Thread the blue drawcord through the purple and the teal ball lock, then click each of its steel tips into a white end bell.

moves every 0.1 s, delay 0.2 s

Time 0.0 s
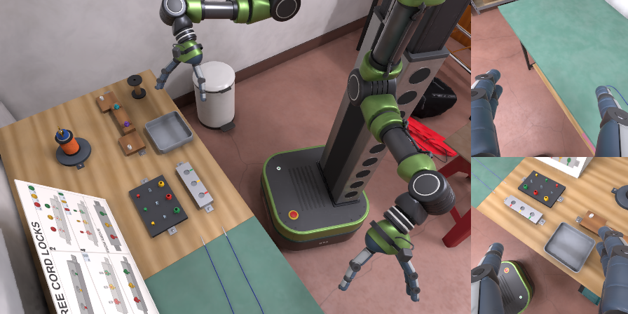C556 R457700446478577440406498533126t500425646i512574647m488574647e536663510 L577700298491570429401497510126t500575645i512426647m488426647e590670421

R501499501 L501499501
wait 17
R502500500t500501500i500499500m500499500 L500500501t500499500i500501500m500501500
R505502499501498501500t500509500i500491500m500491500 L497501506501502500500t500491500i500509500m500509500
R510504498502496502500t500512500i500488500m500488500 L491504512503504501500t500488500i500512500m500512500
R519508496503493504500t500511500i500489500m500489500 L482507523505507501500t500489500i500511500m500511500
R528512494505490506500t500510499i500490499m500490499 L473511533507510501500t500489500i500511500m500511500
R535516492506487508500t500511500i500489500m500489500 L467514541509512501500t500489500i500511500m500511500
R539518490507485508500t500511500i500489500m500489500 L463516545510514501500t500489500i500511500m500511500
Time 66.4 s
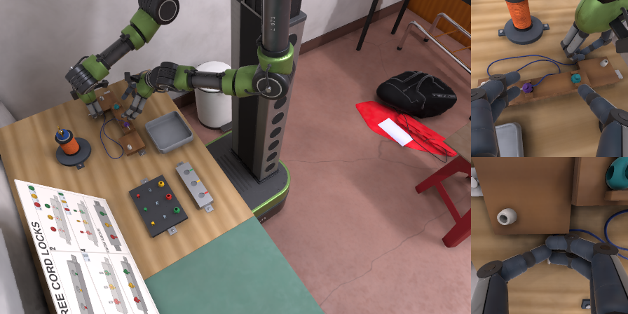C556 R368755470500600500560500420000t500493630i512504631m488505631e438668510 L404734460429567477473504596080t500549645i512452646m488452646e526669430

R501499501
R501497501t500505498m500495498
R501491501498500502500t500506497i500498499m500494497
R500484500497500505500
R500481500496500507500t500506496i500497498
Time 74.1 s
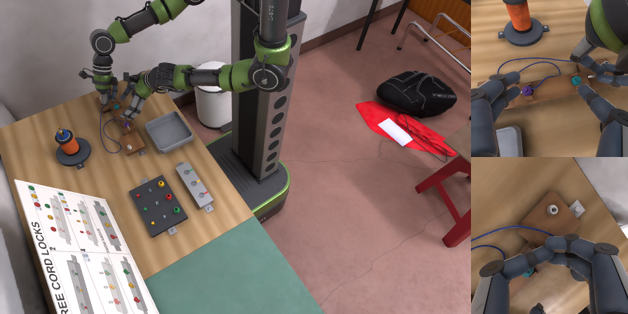C556 R383745480489597520512482598000t500497629i512504630m488504631e462663529 L401734460429566476473506596080t500549645i512452646m488452646e521663432

R503502496507497498500 L486510496
R502502495507497498500 L493510498
R503502496507497498500 L497509499499500500500
R504501496506497498500 L500507500
R503501496504498499500 L501505500
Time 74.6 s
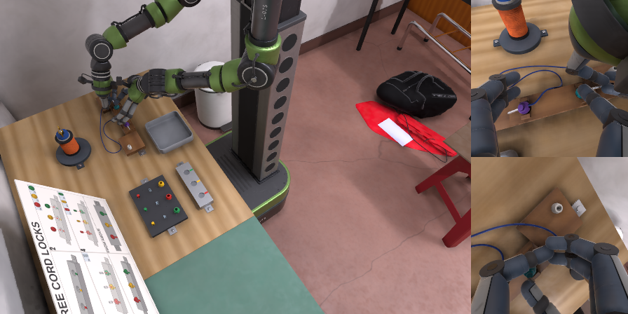C556 R384746478491595530507470595000t500497629i512504630m488504631e458663527 L395739458428564475476510596080t500549645i512452646m488452646e515664434

R503500495 L502504500t500501500
R504500494
R506500493
R506500492
R506500492
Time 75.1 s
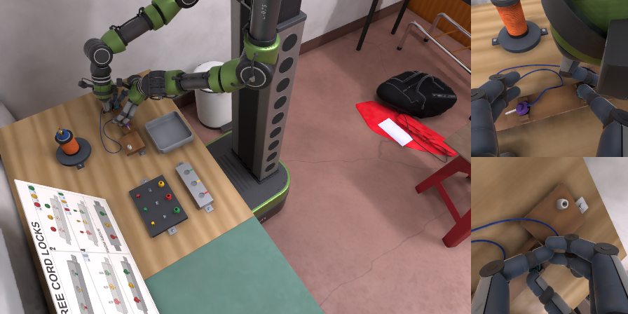C556 R385746476491594533505468595000t500497629i512504630m488504631e456663526 L395739458427564475476510596080t500549645i512452646m488452646e514664434

R505499493 L502500500
L501499500
L501498500
hold
L501499499
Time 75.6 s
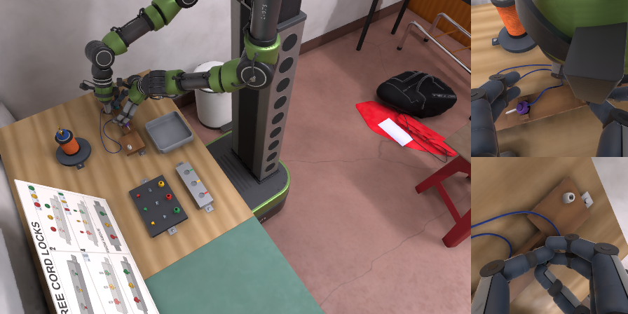C556 R386746474491594532505468595000t500497628i512504630m488505631e455663526 L395739458428564475476510597079t500548645i512452646m488452646e515664434

Lt500502500
hold
Lt500502500
hold
R501499500
hold
Lt500502500
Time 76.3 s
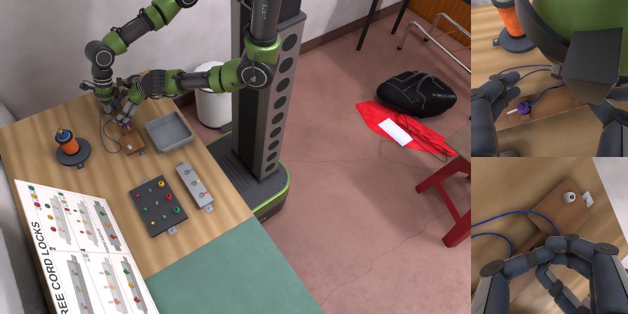C556 R387746474491594532505468595000t500497628i512504630m488505631e455664526 L395739458428564475476510596080t500549645i512452646m488452646e515664434

hold
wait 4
Rt500502499i500498499
Rt500499500i500500499m500499499
Rt500495501i500503501m500503500
Rt500493501i500505501m500505500
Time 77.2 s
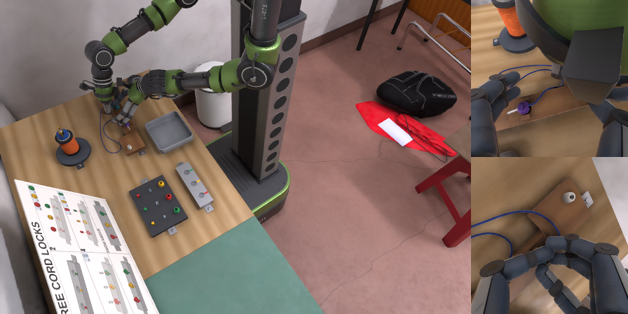C556 R387746474491594532505468595000t500497628i512505630m488505631e455663526 L395739458428564475476510596080t500549645i512452646m488452646e515664434

Rt500492502m500505500
Rt500492502m500504500
Rt500492503m500502500
hold
Rt500493503 Lt500500501
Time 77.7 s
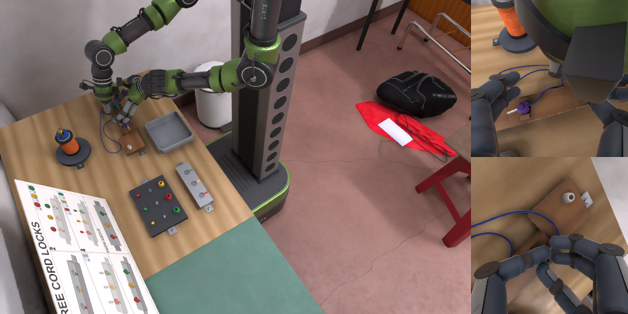C556 R386745474491594532505468595000t500492627i512509631m488510631e455663526 L395739458428564475476510596082t500551645i512452646m488452646e515664434

R501502500499500500500t500492504
R501503500497501499500
R501503502493503498500t500492505 Lt500499500
R500504504488505498500t500491505 L501501499
R499505506485506497500 L501501498
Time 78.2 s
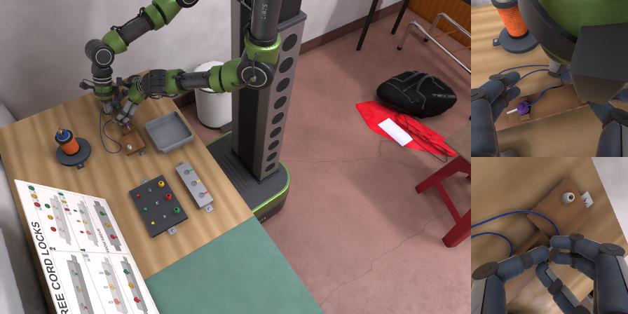C556 R387745474493595529506472596001t500491627i512509631m488510631e456663527 L395738458428564475476510596082t500551646i512452646m488452646e515664434

R497505507483507497500t500491506 Lt500499499
R496505509484507497500
R496504509485507498500 Lt500498500
R497503508489505498500 Lt500499500
R497503506492503499500
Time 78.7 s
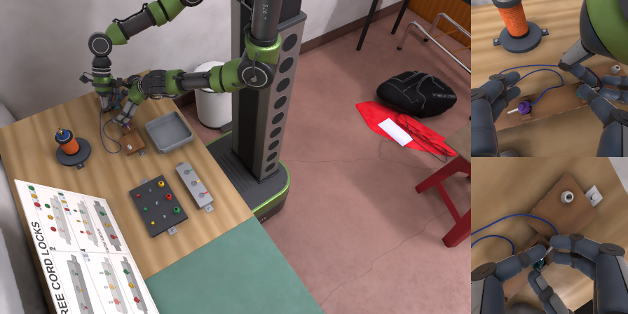C556 R385746476499600505515495599007t500485631i512509631m488510631e461663528 L396739458428564475476510596080t500549645i512452646m488452646e515664434

Rt500498502 L501500500
R499503503498501500500t500500501
Rt500501501
Rt500502500
R501502502t500502500
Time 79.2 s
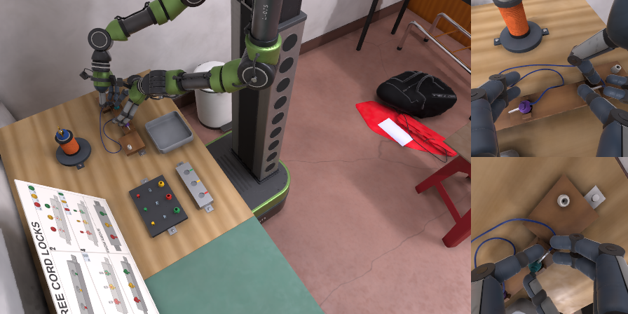C556 R384747477500600499517501599007t500485632i512509631m488510631e462663528 L396739457428564475476510596079t500548645i512452646m488452646e515664434

Rt500503499 Lt500501500
Rt500503499
Rt500503499
Rt500502499
Lt500501501
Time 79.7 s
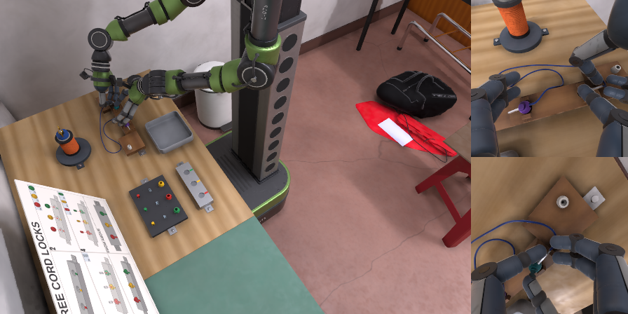C556 R384747477500600499517501599004t500488630i512509631m488510631e462663528 L396739458428564475476510596080t500549645i512452646m488452646e515664434

Rt500506500i500495500m500495500
R500500501t500505500
R499499502t500505500m500495500
R497498503t500502499i500498499m500498499
R497498503t500504497i500496498m500497498
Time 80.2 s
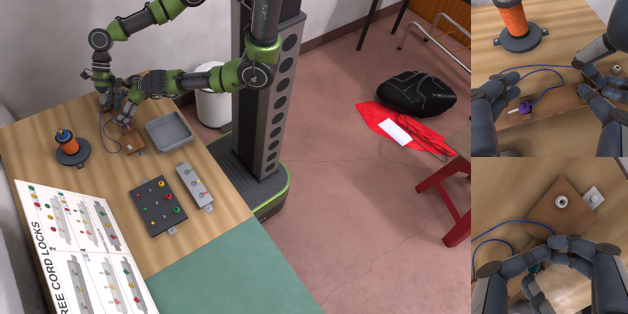C556 R384747478500600500517501599000t500494630i512505631m488506631e462663528 L396739458428564475476510596080t500549646i512452646m488452646e515664434

R498498502t500506496i500495497m500496498
R499498501t500507495i500494496m500495497 Lt500501499
Rt500506496i500495497m500496498
Rt500504497i500496498 L501501500
Rt500504498 L501503500
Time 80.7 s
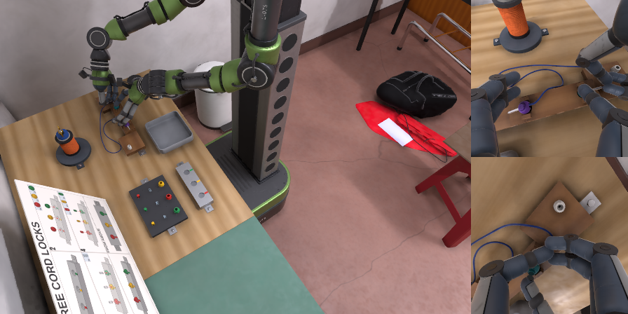C556 R383747478500600499517501599000t500497628i512503630m488504629e462663527 L396739458428564475476510596081t500549645i512452646m488452646e515664434

L501504500
R502500499t500502499i500498499m500498499
R503500497t500500501i500499500m500500501 L501503500
R504500496
R505499495i500499500
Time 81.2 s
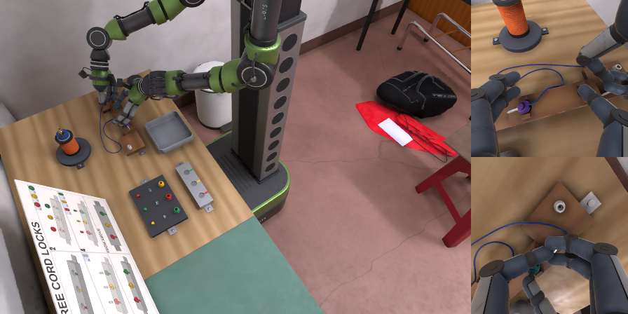C556 R383747478500600500517501599000t500496629i512504630m488504630e462663527 L396739458428564475476510596080t500549645i512452646m488452646e515664434

R506499493t500500499
R507499492i500500499
R507499492
R507500492i500499499 L501501500t500500501
R506500494t500502499m500499499 L501498500
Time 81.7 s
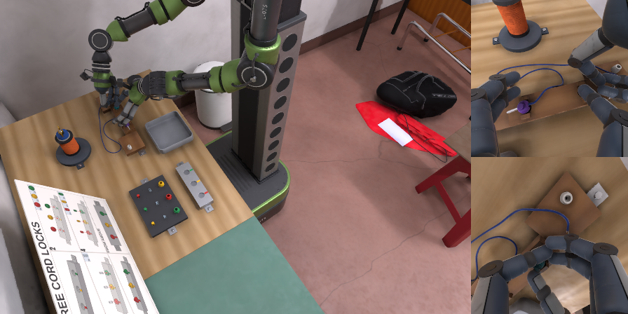C556 R386746475500600500517500599000t500495629i512504630m488505631e462663528 L396739458428564475476510596080t500549645i512452646m488452646e515664434

R504500496 L503495499
R503499498 L508491499
Rt500501500 L513490498t500501500
L516490498
Rt500504499i500497499m500497499 L515492498
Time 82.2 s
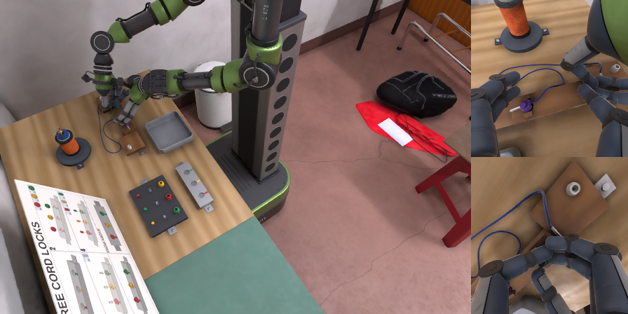C556 R387747473500600500517500599000t500495629i512504630m488505630e463663529 L398737457428565475476510596080t500549646i512452646m488452646e518664433

Rt500502499i500498499m500498499
L505498500
Rt500503498i500497499m500497499
hold
Rt500501499i500499499m500499499
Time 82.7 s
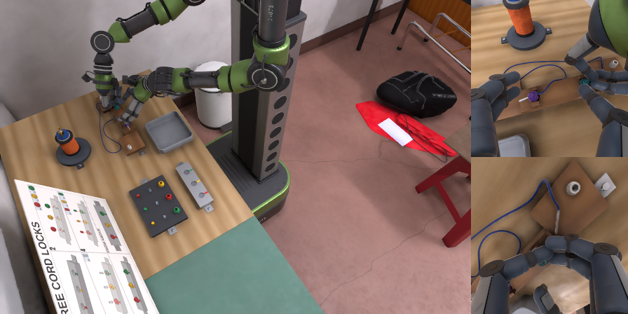C556 R387746473500600499517501599000t500496629i512504630m488504630e463663529 L401735457428564475476511596081t500549646i512452646m488452646e522663432

hold
Ri500499499
hold
Rt500502499i500498499
hold
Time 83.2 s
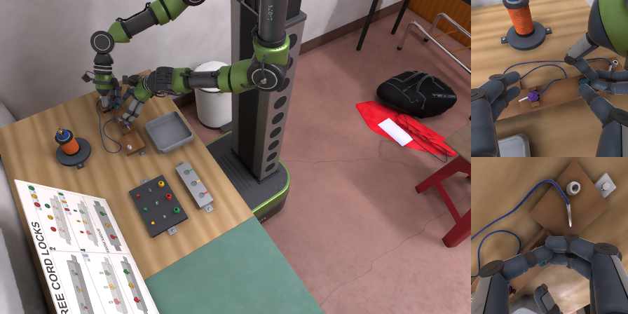C556 R387746473500600500517501599000t500496629i512504630m488505630e463663529 L401736457428564475476511596081t500549646i512452646m488452646e522663432

hold
hold
hold
hold
hold
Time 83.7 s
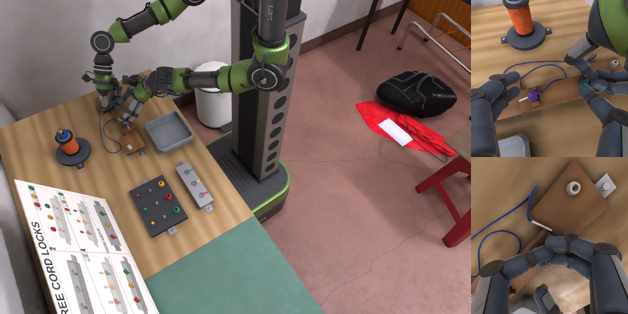C556 R387746473500600500517501599000t500496629i512504630m488505630e463663529 L401736457428564475476511596081t500549646i512452646m488452646e522663432

hold
hold
hold
hold
hold
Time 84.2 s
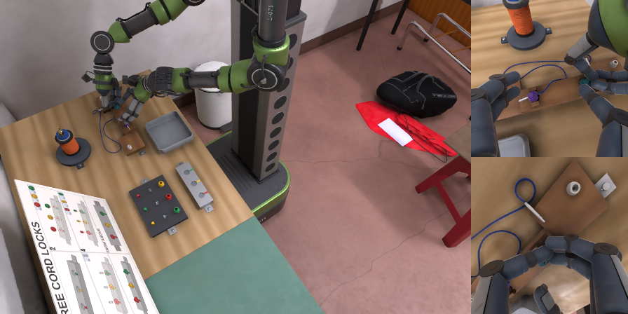C556 R387746473500600500517501599000t500496629i512504630m488505630e463663529 L401736457428564475476511596081t500549646i512452646m488452646e522663432

hold
hold
hold
hold
hold
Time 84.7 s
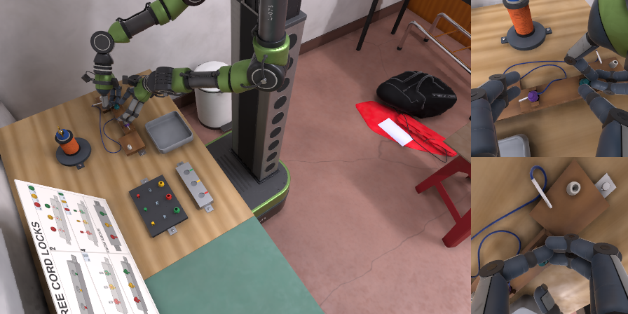C556 R387746473500600500517501599000t500496629i512504630m488505630e463663529 L401736457428564475476511596081t500549646i512452646m488452646e522663432

hold
hold
hold
hold
hold
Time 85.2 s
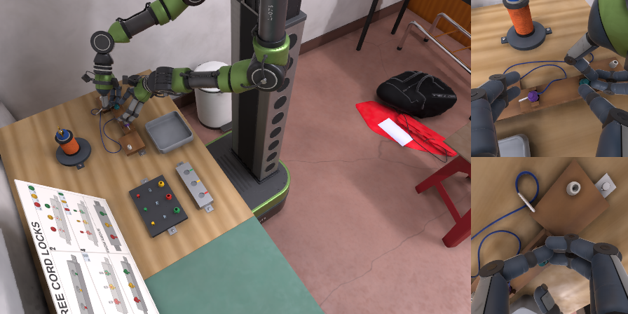C556 R387747473500600500517501599000t500496629i512504630m488505630e463663529 L401736457428564475476511596081t500549646i512452646m488452646e522663432

hold
hold
hold
hold
hold
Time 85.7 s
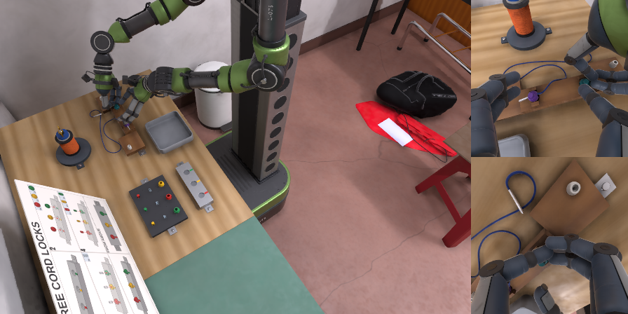C556 R387747473500600500517501599000t500496629i512504630m488505630e463663529 L401736457428564475476511596081t500549646i512452646m488452646e522663432

hold
hold
hold
hold
hold
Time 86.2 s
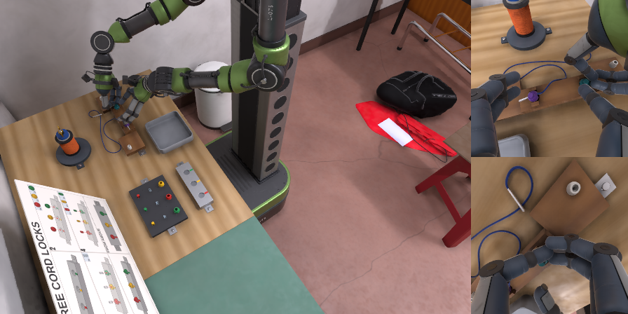C556 R387747473500600500517501599000t500496629i512504630m488505630e463663529 L401736457428564475476511596081t500549646i512452646m488452646e522663432

hold
hold
hold
hold
hold
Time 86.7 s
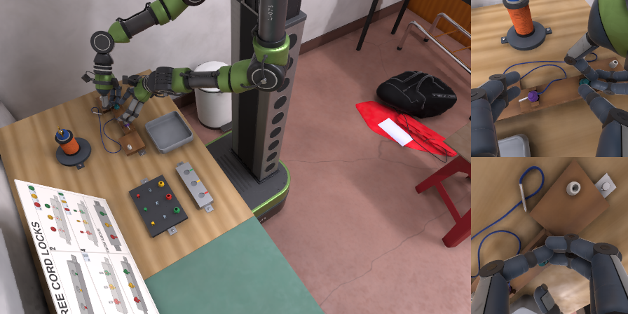C556 R387747473500600500517501599000t500496629i512504630m488505630e463663529 L401736457428564475476511596081t500549646i512452646m488452646e522663432

hold
hold
hold
hold
hold
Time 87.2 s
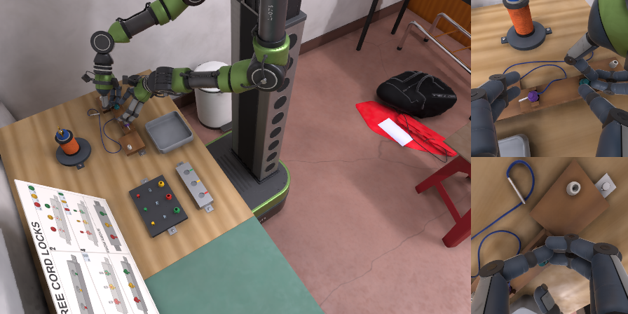C556 R387747473500600500517501599000t500496629i512504630m488505630e463663529 L401736457428564475476511596081t500549646i512452646m488452646e522663432

hold
hold
hold
hold
hold
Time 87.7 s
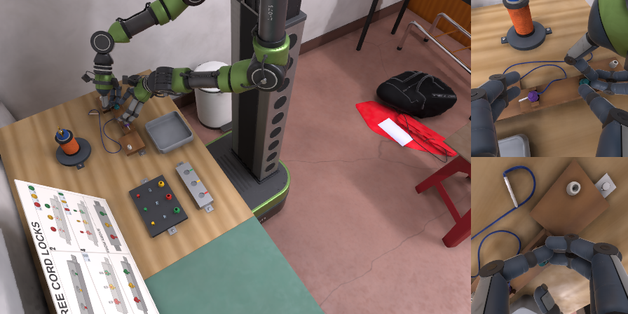C556 R387747473500600500517501599000t500496629i512504630m488505630e463663529 L401736457428564475476511596081t500549646i512452646m488452646e522663432

hold
hold
hold
hold
hold
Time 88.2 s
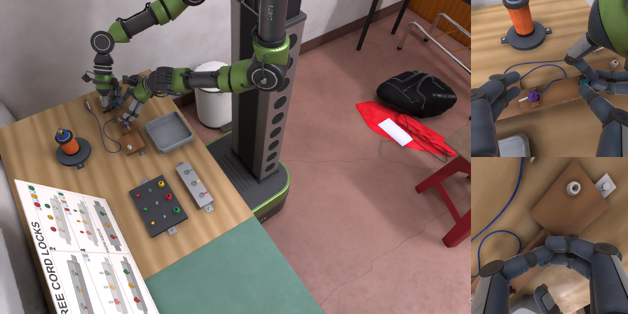C556 R387747473500600500517501599000t500496629i512504630m488505630e463663529 L401736457428564475476511596081t500549646i512452646m488452646e522663432

hold
hold
hold
hold
hold
